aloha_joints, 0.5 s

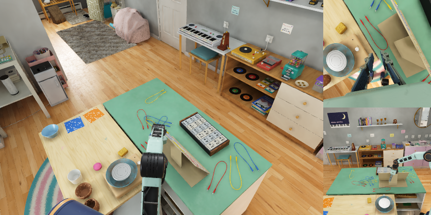R joints 13 28 10 96 3 43 -26, 603 -25 211, 24 9 -97, 33 -94 -1, 26. Torso joints 344. Base. Camera -204 -107 1342, 73 3 -68, -2 -100 -6
[0.235, 0.481, 0.178, 1.673, 0.045, 0.757, -0.452, 0.19, 0.344, 0.000, 0.000, 0.000]

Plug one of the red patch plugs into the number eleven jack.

[0.202, 0.740, 0.255, 1.467, 0.053, 0.611, -0.557, 0.19, 0.344, 0.000, 0.000, 0.000]
